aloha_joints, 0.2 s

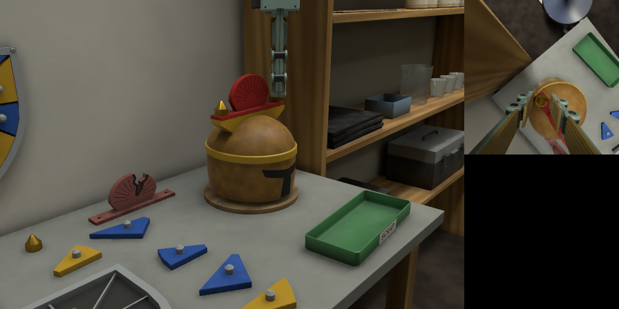R joints -34 43 99 0 38 -9, 700 443 248, 0 0 -100, -68 74 0, 40. Torso joints 212. Camera 49 1241 420, 68 -67 -32, -71 -71 -3
[-0.585, 0.745, 1.726, -0.003, 0.667, -0.153, 0.23, 0.212]

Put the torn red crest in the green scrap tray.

[-0.586, 0.695, 1.703, -0.003, 0.740, -0.144, 0.23, 0.212]
